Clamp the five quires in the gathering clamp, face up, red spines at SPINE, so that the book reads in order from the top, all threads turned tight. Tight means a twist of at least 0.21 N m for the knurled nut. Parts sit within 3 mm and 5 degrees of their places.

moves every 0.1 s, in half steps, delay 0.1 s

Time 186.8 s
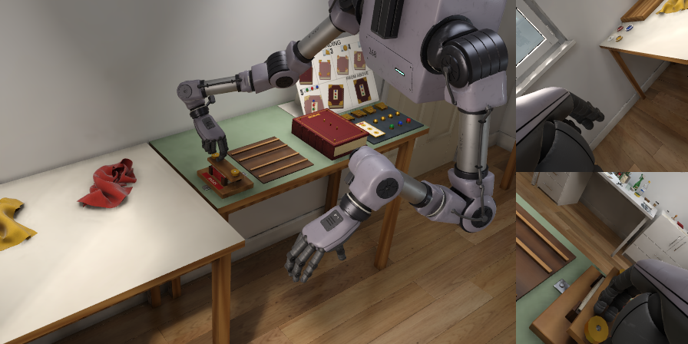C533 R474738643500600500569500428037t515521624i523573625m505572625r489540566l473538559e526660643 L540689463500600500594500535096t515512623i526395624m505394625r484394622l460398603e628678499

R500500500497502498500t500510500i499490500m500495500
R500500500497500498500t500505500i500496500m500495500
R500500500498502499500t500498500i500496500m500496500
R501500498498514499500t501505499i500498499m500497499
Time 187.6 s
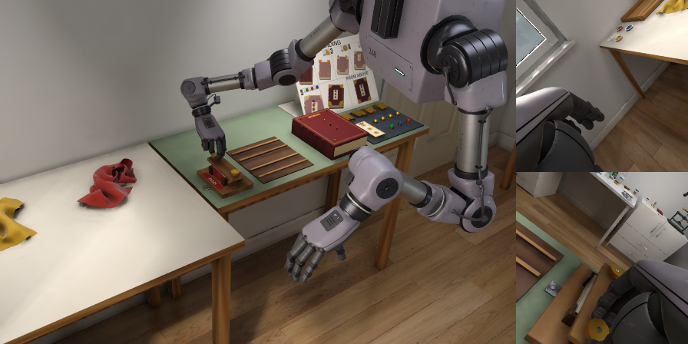C533 R475738643501600498547498412020t513528624i522563625m505563625r489540563l473538557e533659652 L540689463500600500594500535096t515512623i526395624m505394625r484394622l460398603e628678499

R501498496499584502500t505523492i499491497m500490496l500500498
R499498497497584501500t505525491i499491497m500489495r500500497l500500498
R499498497496586502500r500501497l500500498
R498498496498582503500t505523492m500490496l500501498
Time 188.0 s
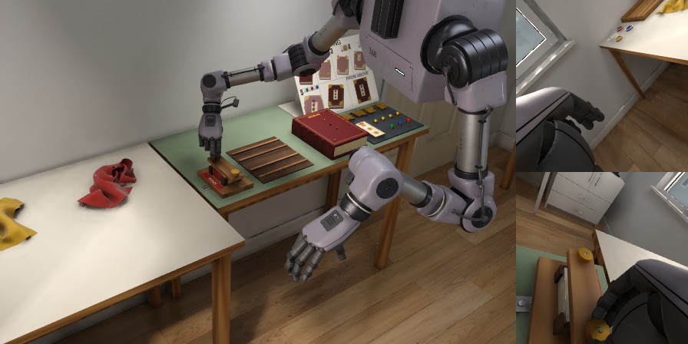C533 R475738643500600498496498400019t513529624i522562624m505563625r489540561l473538555e546658663 L540689463500600500594500535096t515512623i526395624m505394625r484394622l460398603e628678499

R498498496499578502500r500501497l500501498
R497498498499570502500t506522493i499492498r500501498l500501498
R498498499501564503500t506521493r500501498l500501498
R498498499501558503500m500491496r500501499
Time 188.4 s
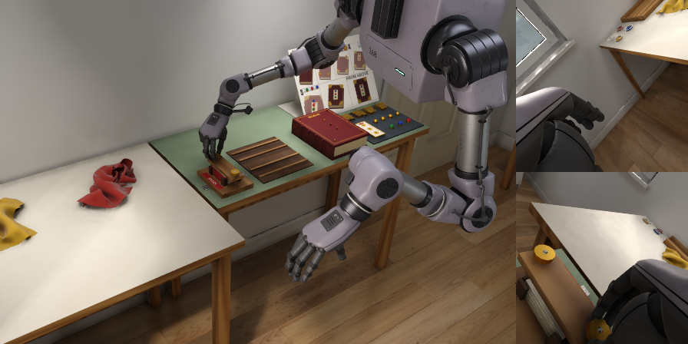C533 R475738643499600498443498418019t513529624i522563625m505564625r488542557l473539553e559655671 L540689463500600500594500535096t515512623i526395624m505394625r484394622l460398603e628678499

R498500499499554502500t505520493i499492497r500501499l500501499
R498500499499552502500t505519494
R498500499501552503500t505518494
R498498499501552503500i499493498
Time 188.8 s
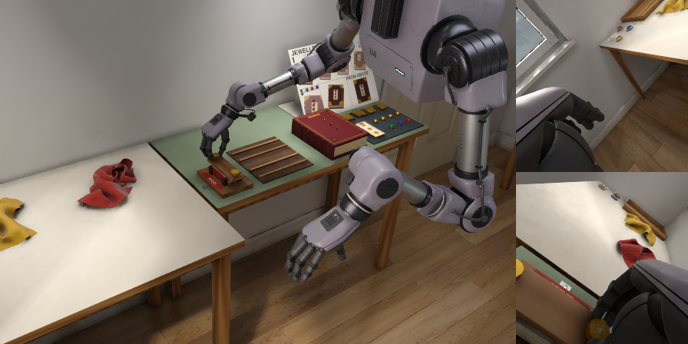C533 R475738643498600498416497446019t514529624i522563625m505564625r488543556l472540551e569658670 L540689463500600500594500535096t515512623i526395624m505394625r484394622l460398603e628678499

R500498500502554501500t505519494
R499500502502558501500
R497500501502562501500t505519494i499491497m500490496
R499500502502564501500
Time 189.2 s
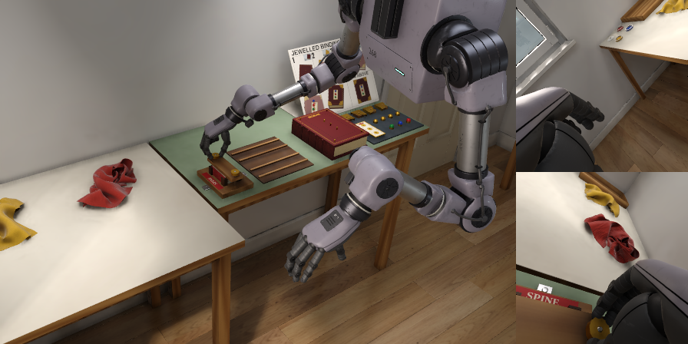C533 R475738643497600499402497482020t514529624i522563625m505564625r488543556l472540551e575664662 L540689463500600500594500535096t515512623i526395624m505394625r484394622l460398603e628678499

R500500500502564501500
R500500500502554501500
R500500500502540501500
R500500500502520501500
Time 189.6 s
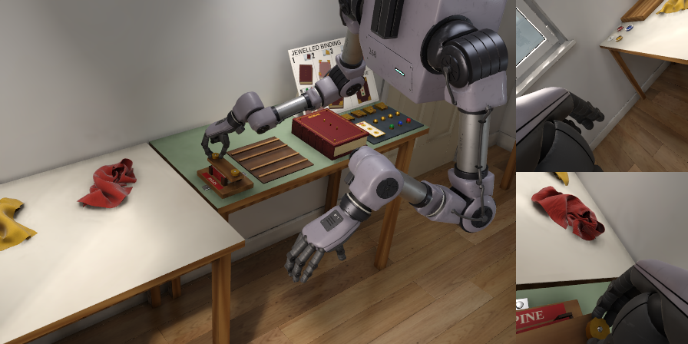C533 R474738643496600501403496525019t514529624i522563625m505564625r488543556l472540551e578670652 L540689463500600500594500535096t515512623i526395624m505394625r484394622l460398603e628678499

R499500502500508500500
R501500503
Rt504517495i499493498m500492497
Rt504519494i499491497m500491496
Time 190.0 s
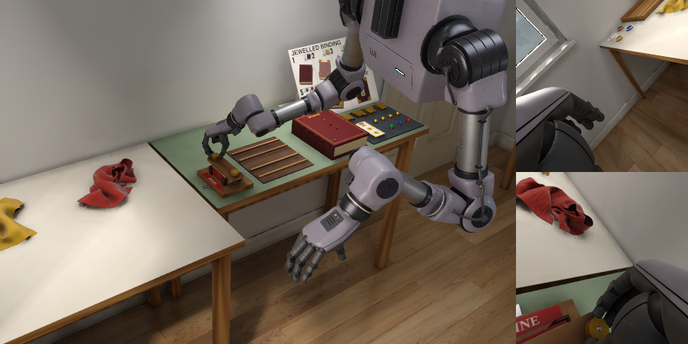C533 R474738643496600501406496534019t515529624i522563625m505564625r488543556l472540551e578671649 L540689463500600500594500535096t515512623i526395624m505394625r484394622l460398603e628678499

R500500500502504501500t504524491i499489496m500489495
R501500498503526502500t504528489i499486495m500487494
R501500498502552504500t504529488m500486494
R499500497502572504500t502522493i499488497m500488496
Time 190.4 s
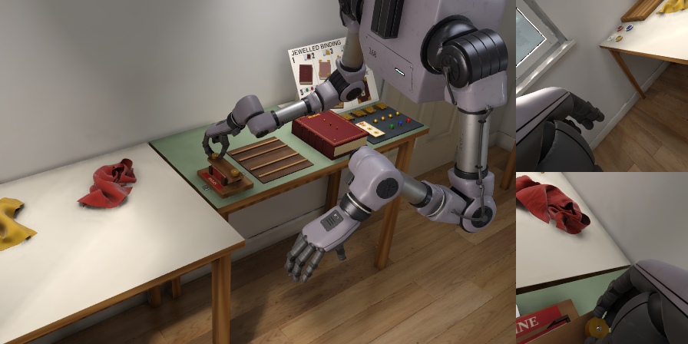C533 R475738643496600503411495545019t516530623i522564625m505564625r488543556l472540551e577674644 L540689463500600500594500535096t515512623i526395624m505394625r484394622l460398603e628678499

R498500499502578501500
R498500499500578500500t502525491i499486495m500487494
R500502500500570500500t503528489i499485494m500485493
R500502500502542501500t504529488
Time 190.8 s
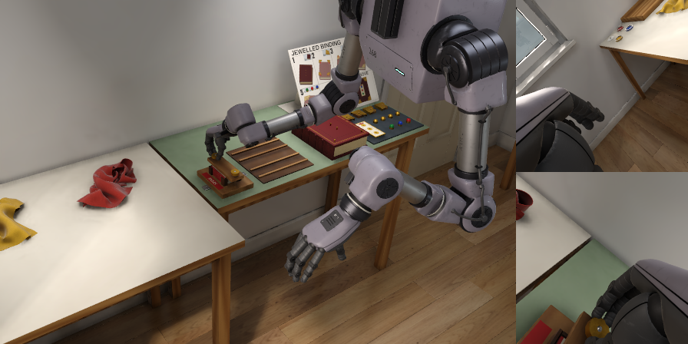C533 R474738643496600505443494582019t515530624i522563625m505563625r488543556l472540551e571677634 L540689463500600500594500535096t515512623i526395624m505394625r484394622l460398603e628678499

Ri499485495
Rt504527490i499487496m500486494
R502502501501500498500t504529488i499485495m500484493
hold
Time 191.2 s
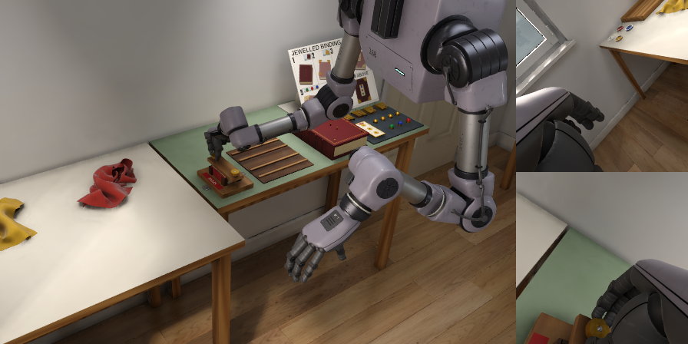C533 R474738643497600506459493591018t515530624i522563625m505563625r488543556l472540551e567678629 L540689463500600500594500535096t515512623i526395624m505394625r484394622l460398603e628678499

R502502501500506500500t503528489m500485493
R502500501500528500500
R500500500500552500500
R500500500500570500500t503525491i499487495m500487494
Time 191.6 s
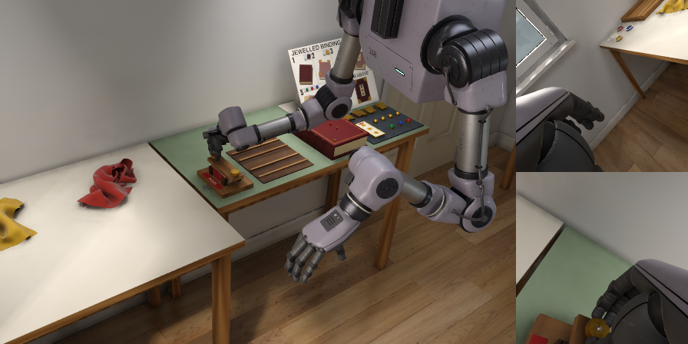C533 R474738643498600506471494595018t515530624i522563625m505563625r488543556l472540551e562678626 L540689463500600500594500535096t515512623i526395624m505394625r484394622l460398603e628678499

R500500500500580500500t502519494i499490496m500489495
R502500501501578498500t505521493i499489496m500487494
R504502501501568498500t508524492i499488496m500486494
R502500501500544500500t510528489i499485495m500486494
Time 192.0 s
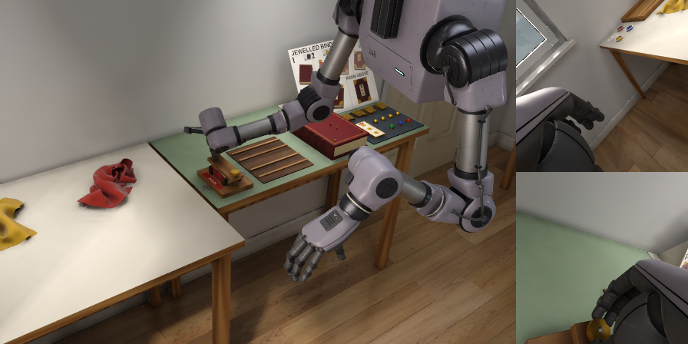C533 R474738643500600506519494598018t510530623i522563625m505563625r488543556l472540551e550677621 L539689463500600500594500535096t515512623i526395624m505394625r484394622l460398603e628678499

Rt510529489i499484495
Rt512529489
hold
R498502499500504500500t513528489i499486495m500488494
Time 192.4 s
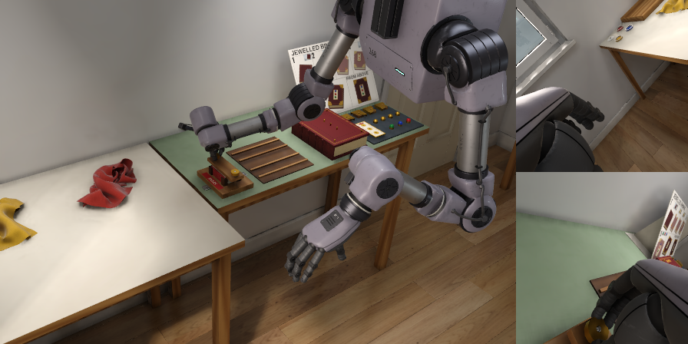C533 R475738643502600506537494593017t509530623i522562625m505562624r488543556l472540551e544675620 L540689463500600500594500535096t515512623i526395624m505394625r484394622l460398603e628678499

R498502499500514500500
R500500500500524500500t514526490i499487495m500489495
R500500500500520500500
R497500501500510500500
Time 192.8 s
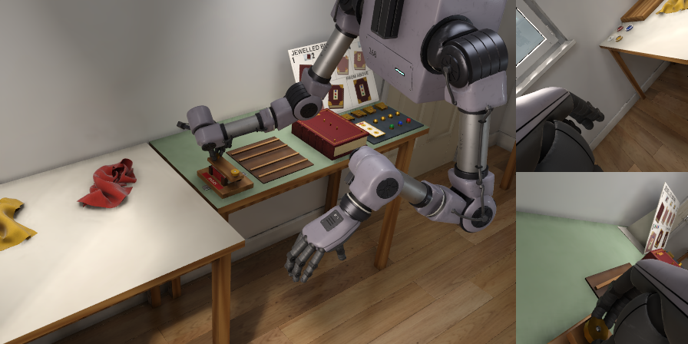C533 R475738643502600506547494588017t510530623i522563625m505562624r488543556l472540551e541674619 L540689463500600500594500535096t515512623i526395624m505394625r484394622l460398603e628678499

Rt515525491
Ri499485495
R496500502500504500500t515526491
R496500502500514500500
R496500502502526501500
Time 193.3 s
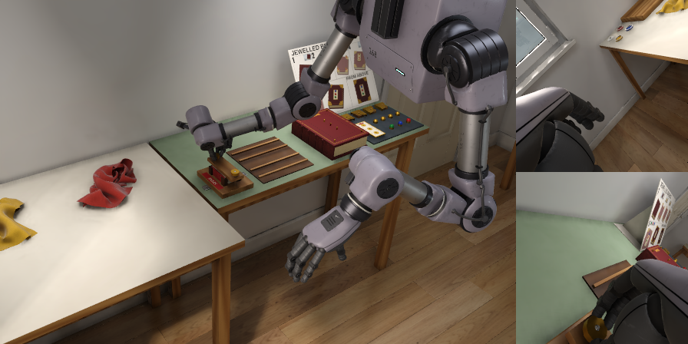C533 R475738643503600505549494587017t510531623i522564625m505560624r488543556l472540551e540673619 L540689463500600500594500535096t515512623i526395624m505394625r484394622l460398603e628678499

R496500502502522501500t516526490m500492496
R492500504t515524490i498483494m500496498
Rt514523491m500498500
hold
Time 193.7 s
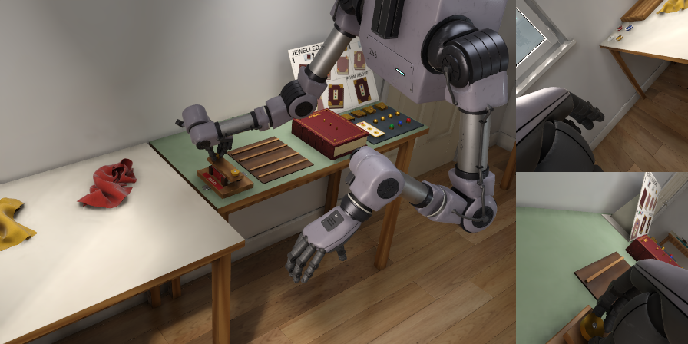C533 R476738642504600505558494581014t512532623i522565625m505556622r488543556l472540551e538672619 L540689462500600500594500535096t515512623i526395624m505394625r484394622l460398603e628678499

Rt510517495i499487496m500499500
R490500508501500503500t504506499i500496499
R490500508498500503500t500499500i500501500m500500499
R492500509497500505500m500501499
R493500507497500505500t502499500i500501500
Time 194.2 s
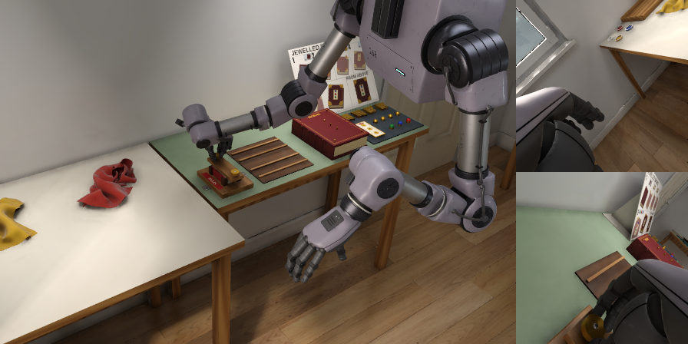C533 R475738642503600504558495581016t510531623i522566626m505557623r488543556l472540551e538673619 L540689463500600500594500535096t515512623i526395624m505394625r484394622l460398603e628678499

R494498506496500507500t502499500m500501500
R494496506494500506500t503497500i500503500m500503500
Rt504493500i501507499m500510501r500499503l500499502
Rt505491500i501508499m500515502r500499505l501498505
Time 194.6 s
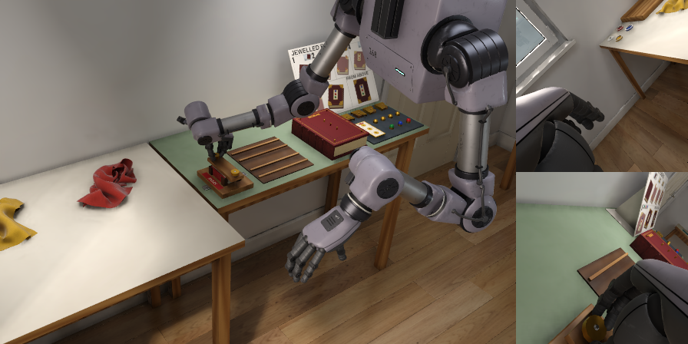C533 R475738643500600500559500581025t512526623i522569625m505562623r488543556l472540551e540673622 L540689463500600500594500535096t515512623i526395624m505394625r484394622l460398603e628678499

R497498501t504492501i500504500m500515503r500499505l501498506
Rt501497501m500506502r500499506l500499505
Rt500500501i500499501m500500501r500499505l500500504
Rt499502500i500499500m500497500r500499504l500500502
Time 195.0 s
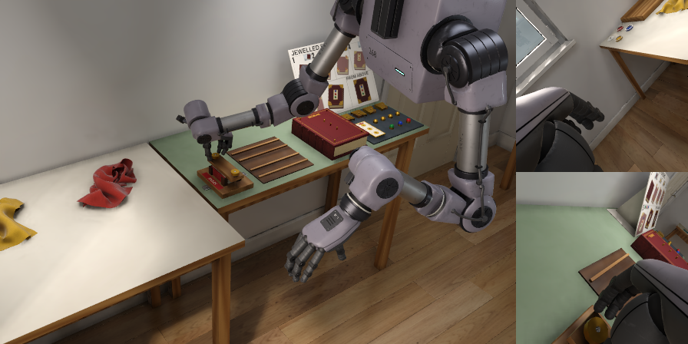C533 R475738643500600500558500581040t516519624i523574625m505575625r489541563l473538558e540673622 L540689463500600500594500535096t515512623i526395624m505394625r484394622l460398603e628678499

R500500500500492500500
R501500498500478500500
R501500498500458500500r500500501
R501498498500436500500
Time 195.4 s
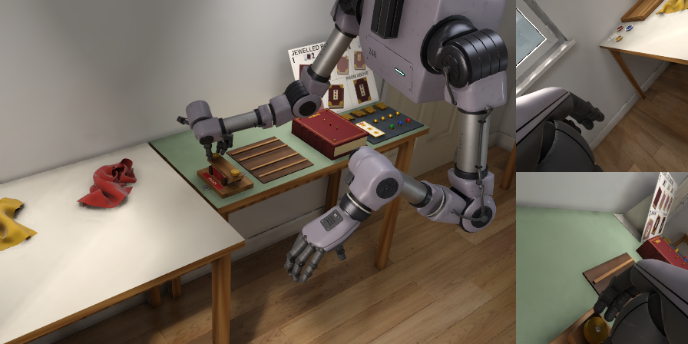C533 R474738643500600500549500587037t515521624i523573625m505573625r489540565l473538559e541674622 L540689463500600500594500535096t515512623i526395624m505394625r484394622l460398603e628678499

R500498500500420500500
R500500500500410500500
R500500500500404500500
R500500500502404501500
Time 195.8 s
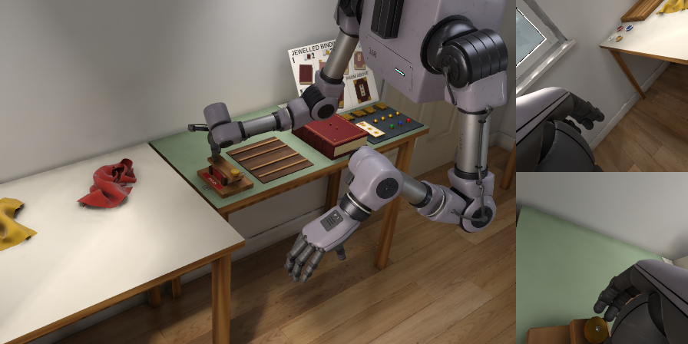C533 R474737643501600500492500600037t515521624i523573625m505573625r489540566l473538559e555677626 L540689463500600500594500535096t515512623i526395624m505394625r484394622l460398603e628678499

R500500500501406503500
R502502501499410502500
R501502503499426502500
R499502502499446502500
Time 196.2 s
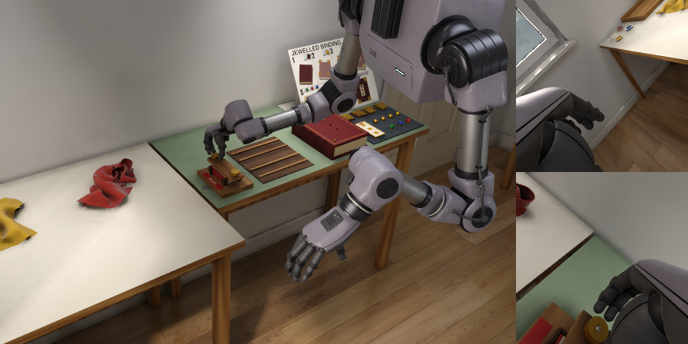C533 R475738643500600501428499569037t515521624i523573625m505573625r489540566l473538559e572676639 L540689463500600500594500535096t515512623i526395624m505394625r484394622l460398603e628678499

R497502501497468501500
R500500500498486499500
hold
hold
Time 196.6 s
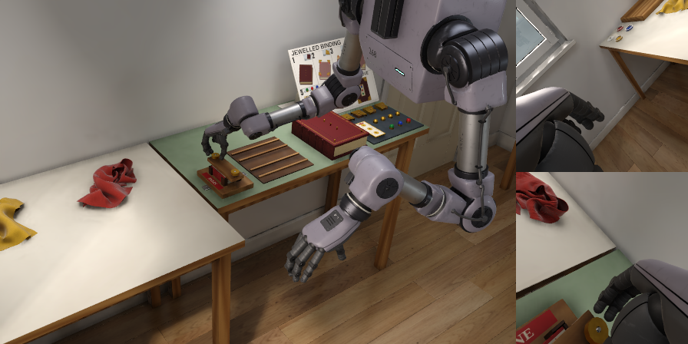C533 R475738643500600500418500557037t515521624i523573625m505573625r489540566l473538559e574674643 L540689463500600500594500535096t515512623i526395624m505394625r484394622l460398603e628678499

hold
R500504500501502503500t500503500i500497500m500496500
R500506500503504507500t500506500i499493500m500493500
R501506498503504507500t500509500i499490500m500490500
R502502501504502505500t500511500i499489500m500495500
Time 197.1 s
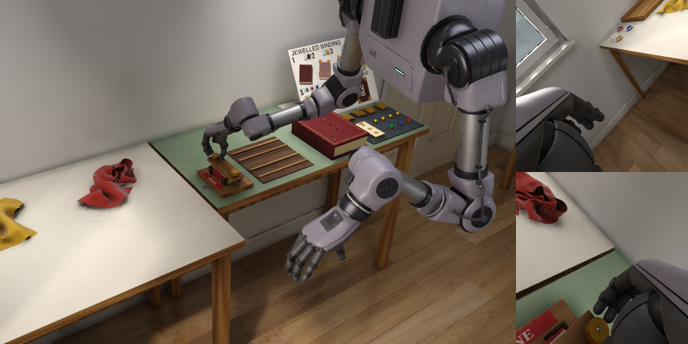C533 R474738643498600501419498559032t515523624i523570625m505569625r489540566l473538559e575675642 L540689463500600500594500535096t515512623i526395624m505394625r484394622l460398603e628678499

R502504501i500495500m500499500
R503504499502500504500t501502500i500501500
R502506501t502511496i499493497m500492497r500500499
Rt504522492i499486495m500486494r500500497l500500497
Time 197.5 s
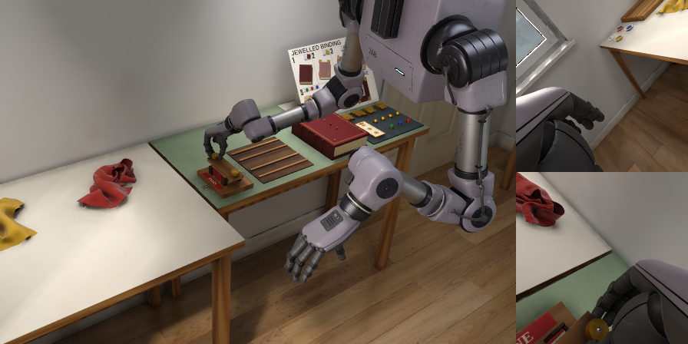C533 R474738643495600503419494559023t514528625i522565626m505566626r489540566l473538559e576675642 L540689463500600500594500535096t515512623i526395624m505394625r484394622l460398603e628678499

Rt504530488i499482494m500483493
R500504500500502500500t505531488r500500497
R500504500500512500500r500500497l500500498
R502504501502522501500t505531488l500500498
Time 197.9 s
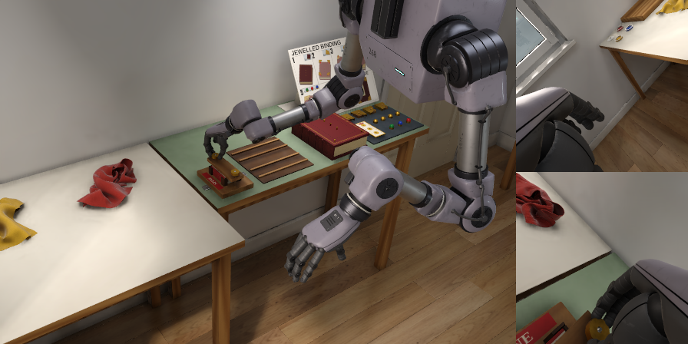C533 R474738643495600503420494560019t513529624i522562625m505563625r489541563l473538556e575675641 L540689463500600500594500535096t515512623i526395624m505394625r484394622l460398603e628678499

R503504499502532501500t505530488r500500497l500500498
R502504501500538500500
R502504501501538498500t507527490i499485495m500486494r500501497l500501498
R503504502501534498500
